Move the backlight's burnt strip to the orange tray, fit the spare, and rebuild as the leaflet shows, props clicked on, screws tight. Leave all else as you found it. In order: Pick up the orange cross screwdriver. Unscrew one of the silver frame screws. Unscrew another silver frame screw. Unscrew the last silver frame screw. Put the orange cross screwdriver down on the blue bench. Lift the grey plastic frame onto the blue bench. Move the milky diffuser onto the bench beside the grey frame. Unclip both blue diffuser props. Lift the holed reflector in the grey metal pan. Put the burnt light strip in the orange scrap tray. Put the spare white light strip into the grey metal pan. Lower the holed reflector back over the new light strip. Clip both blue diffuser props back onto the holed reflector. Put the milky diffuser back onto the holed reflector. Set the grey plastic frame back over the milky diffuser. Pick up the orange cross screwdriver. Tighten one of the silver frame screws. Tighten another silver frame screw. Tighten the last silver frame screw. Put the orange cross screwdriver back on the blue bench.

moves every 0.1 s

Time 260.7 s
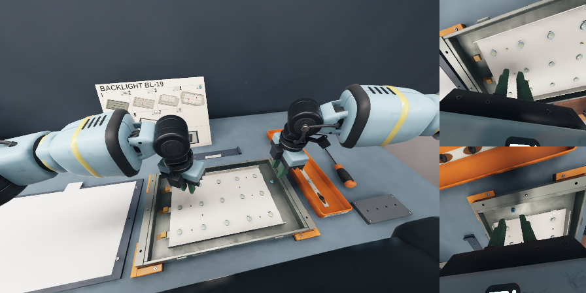C545 R551605323500600500517500401030e620532292 L476607310501600500596499472018e403549282 E490545

L468501530500469500500e485498492
L467501529500468500500
L467500529501468500500
L468500529500469500500
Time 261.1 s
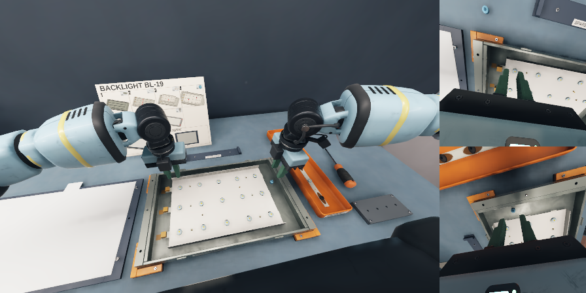C545 R551604323500600500517500401030e620532292 L461607322501600500598499520018e398548279 E490545

L468501530500469500500
L468501529500469500500
L468500528500470500500e498497499
L470500527500472500500
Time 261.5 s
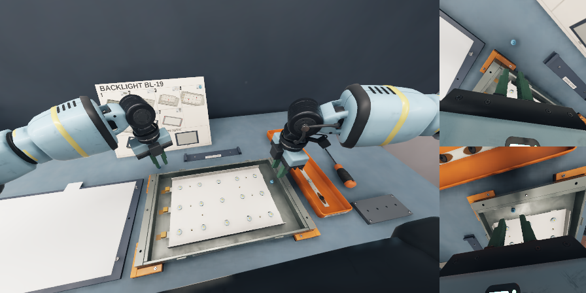C545 R551604323500600500517500401030e620532292 L447608335501600500578500562018e396549278 E490545

L475500523500476500500
L482501516500482500500
L490500510501490501500
L496500504501496501500
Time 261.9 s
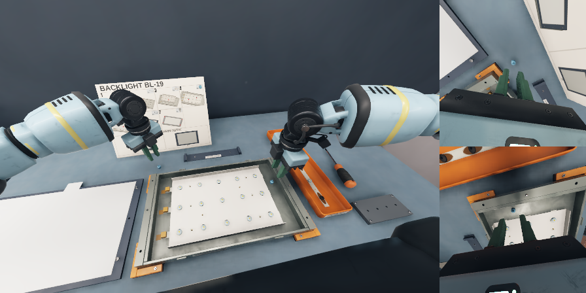C545 R552604323500600500517500401030e620532292 L439608342501600500559500581018e397549278 E490545

hold
hold
hold
hold
R500512499 L501512500500500500512
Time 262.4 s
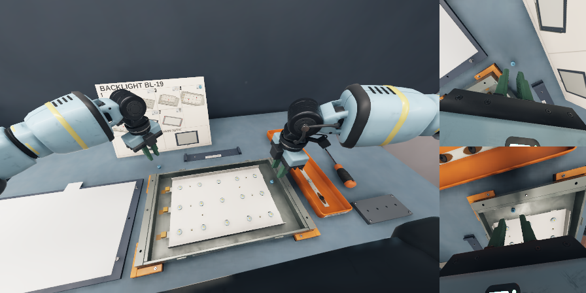C545 R551604323500600500517500401030e620532292 L439608343500600500558500582018e397549278 E490545

R499524499 L501524501
R499531500 L500531501
R500530501 L500529501
R500525500 L500525500e503509501
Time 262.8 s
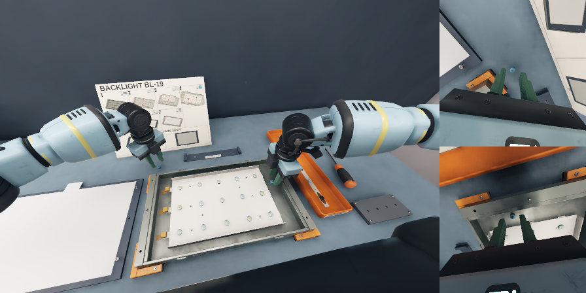C545 R551615323500600500517500401030e619537294 L439618343500600500558500582030e398555278 E490545

R500517500 L501517500
R500509500 L501508500
L500503499
hold
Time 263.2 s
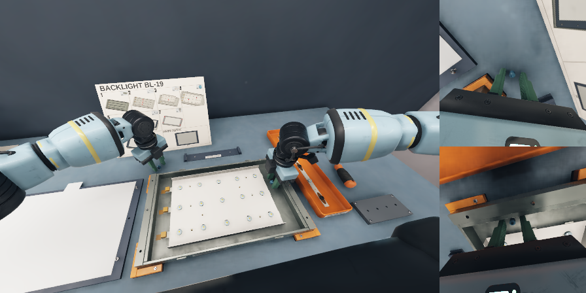C545 R551621323500600500517500401030e618539295 L439624343500600500558500582030e398556278 E490545

hold
R500499500500500500470 L500500500500500500470
hold
R500500500
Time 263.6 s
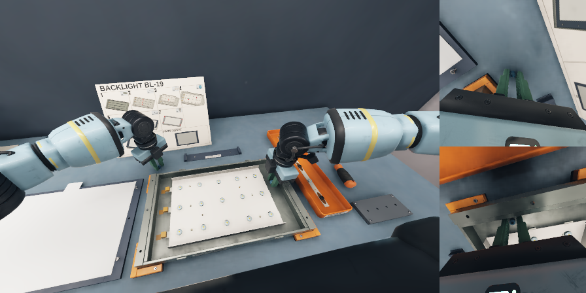C545 R551621323500600500517500401012e618539295 L439624343500600500558500582012e398556278 E490545

hold
hold
hold
R500487500500501500500 L500491500
R499475500500503500500 L500480500
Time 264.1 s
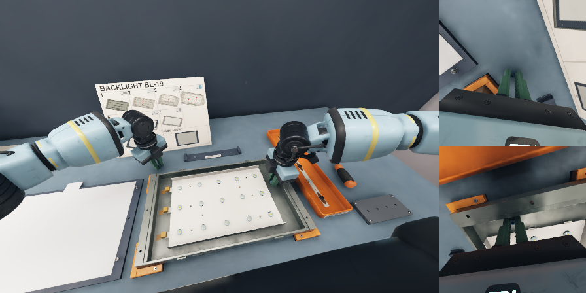C545 R551619323500600500516500401011e618539294 L439623343500600500558500582012e398556278 E490545

R494476498500513500500e498487500 L500468499500501500500
R490485497499524500500e493489504 L503465496499503500500
R487492498499529500500 L512472489500511500500
R486498498500531500500 L521485479500520500500
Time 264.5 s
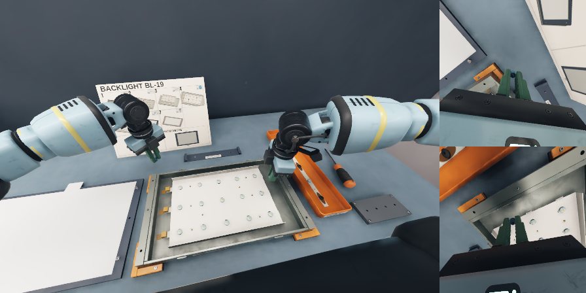C545 R548612323500600500492500400011e616535296 L440611342500600500561500579012e397550278 E490545

R486501497500532501500 L525495474500525500500
R486500497500532501500 L526498474499526500500
R486500497500531500500e488497508 L526500474499525500500
R486500498500532500500e487495508 L526500474500525500500e502497502
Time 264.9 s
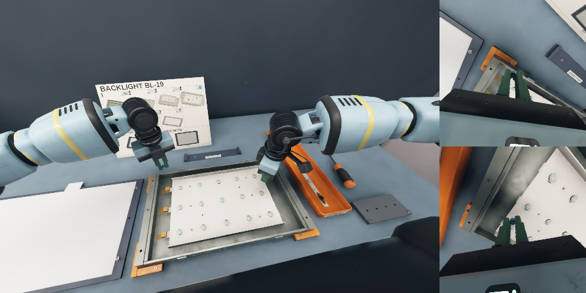C545 R541612321500600500442500418011e611535299 L452608330500600500588500548012e396550277 E490545

R486500497500532501500 L526500474500525500500
R486499498500532501500 L527500474500525500500
R486501497500532500500 L526501474499525500500
R485500497500532500500 L526500474500525500500
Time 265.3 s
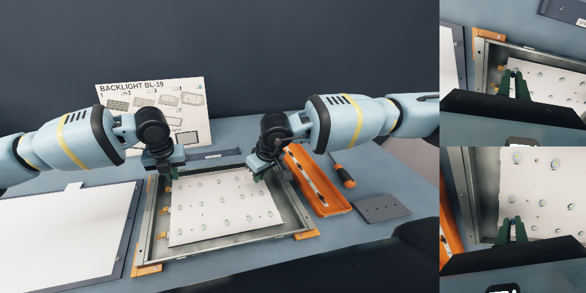C545 R535612320500600500411500455011e606534302 L464608318500600500599500512012e398549279 E490545

R486500497500531501500e487497506 L526500474500525500500
R486500497500531501500e487497506 L526500474500525500500
R486500498500532501500e487498506 L526500474500525500500e514498508
R486500498499532500500 L526501474500525500500e515497508
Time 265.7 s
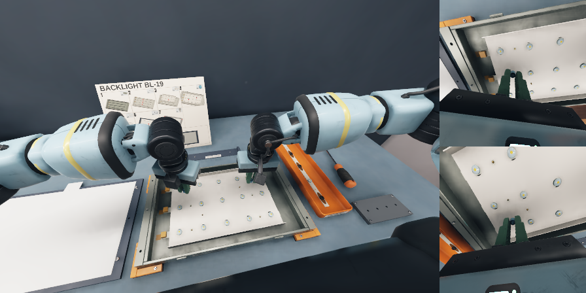C545 R529611319500600500400500501011e601533305 L475608306500600501596500473012e402549281 E490545

R486499498499532500500 L526500475499525500500
R486500497500532500500 L525502475499524500500
R487501497500530501500 L522507478500520500500
R489502497500527501500 L517513484500516500500
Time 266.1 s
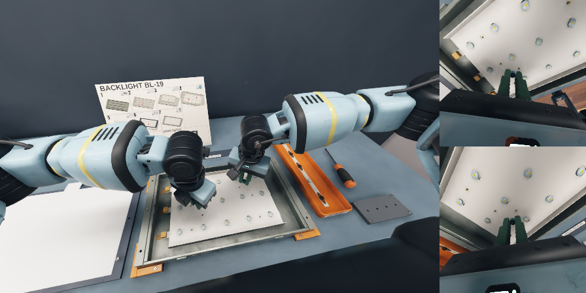C545 R523612318500600500412500547011e596533307 L486609296500600500581500442012e410549285 E490545

R491507498500520500500 L510516491500509500500
R494511499500513500500 L503516497500503500500
R497508500 L500510500
R500503500500502500500
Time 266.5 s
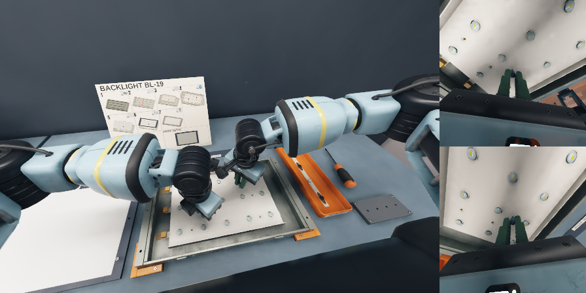C545 R520615317500600500423500564011e593535308 L489615293500600500576500435011e412553286 E490545

hold
hold
hold
R500501500 L499502500
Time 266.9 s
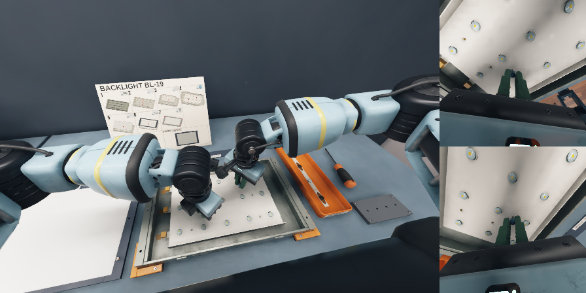C545 R520615317500600500424500565011e593535308 L489615294500600500576500435011e412553286 E490545

R501502500 L500504500
R501503499 L500505500
R500504499 L500504500
R500504500 L500504500
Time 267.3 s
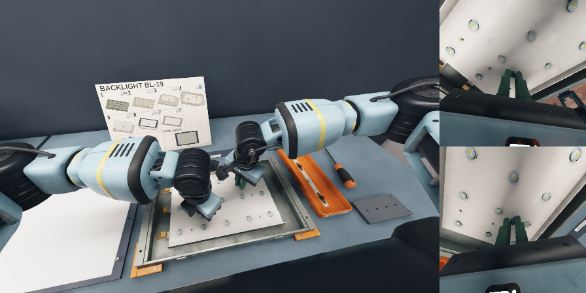C545 R521616317500600500424500565011e593536308 L489617294500600500576500435011e412554285 E490545

R500503501 L500504500
R500503500e500497500 L500503500
R500503500 L500502500
hold
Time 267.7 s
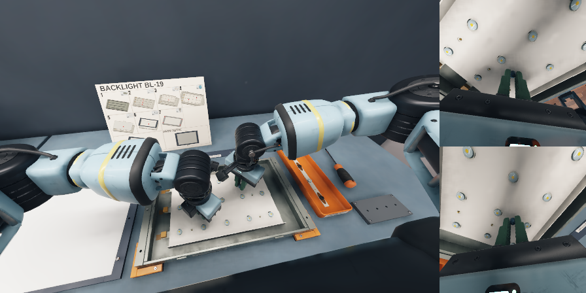C545 R521618317500600500424500565011e592536308 L489618294500600500576500435011e412555285 E490545

hold
hold
R500502500 L500502500
R500504500 L500504500
R500505500 L500505501
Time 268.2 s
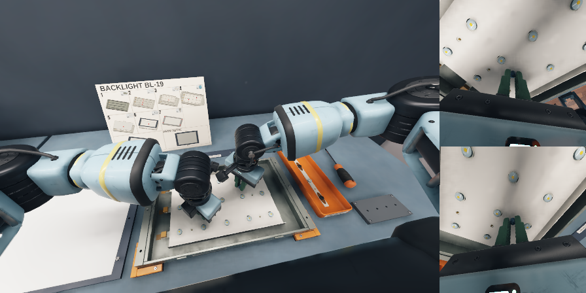C545 R521619317500600500424500565011e592536309 L489619294500600500576500435011e412555286 E490545

R500505500 L500507501
R500506500 L500508501
R500508500 L500509501
hold
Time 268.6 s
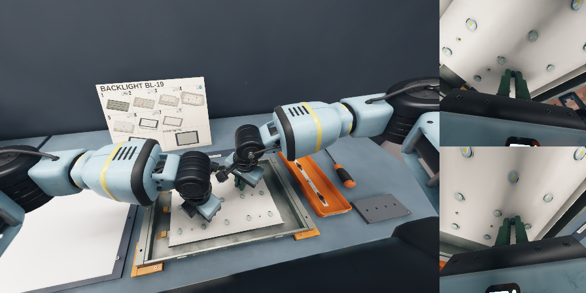C545 R521619318500600501424500565012e592537309 L489619294500600500576500435011e412556286 E490545

hold
R500504500 L500506500
R500501500 L500503500
R500499500 L500501500
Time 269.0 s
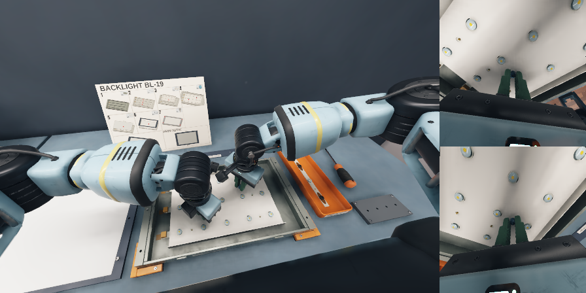C545 R521619317500600500424500565011e592536309 L489619293500600500576500435011e412555285 E490545

R500498500 L500500500
hold
hold
L500498500
hold
hold
R500500500 L500500500
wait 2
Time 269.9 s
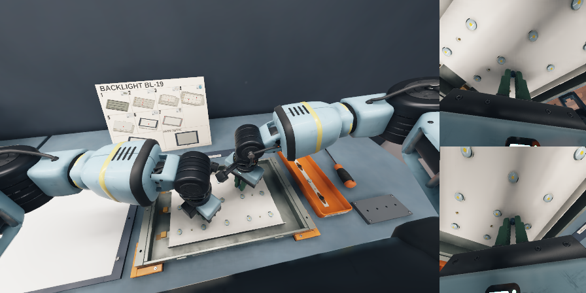C545 R521619317500600500424500565011e592536309 L489619294500600500576500435011e412556285 E490545

hold
R500500500500500500529 L500500500500500500529
hold
hold
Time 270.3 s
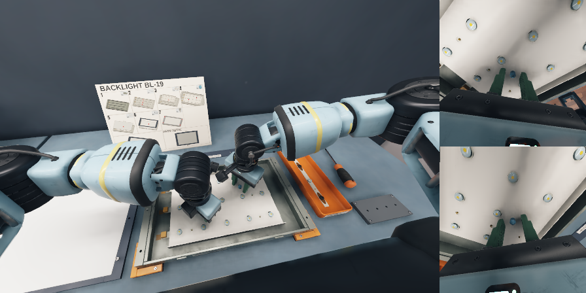C545 R521619317500600500424500565041e592536309 L489619294500600500576500435038e412556285 E490545

hold
hold
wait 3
R500495500 L500495500
R500482500 L500483500
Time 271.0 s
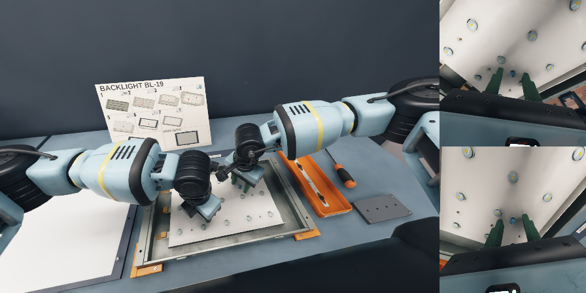C545 R521617317500600500424500565040e592536308 L489617293500600500576500435040e412555285 E490545

R496472504500497500500 L501474498500497500500
R484473516500489500500 L503472493500489500500
R472481528500481500500 L505479489500481500500
R463493537500475500500 L507492487500475500500
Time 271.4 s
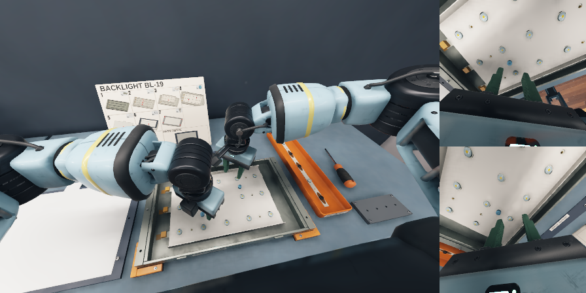C545 R512607326500600500412500548040e587532310 L490607290500600501588500452040e413550286 E490545

R459502541500472500500 L509502484499472500500
R457505543500471500500 L510505483499471500500e509503503
R459504542501472500500 L509505484500471500500
R462504538501474500500 L508504486500474500500
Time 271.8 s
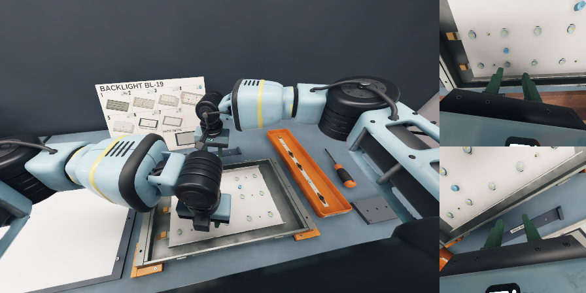C545 R494609344500600499400500508040e566538313 L494609283500600500600500493040e417552287 E490545

R466504534501477500500 L507504487500477499500
R474504527501482500500 L505503490500482499500
R482503519501487500500 L503502493500488500500
R491502510501493500500 L502501496500494500500
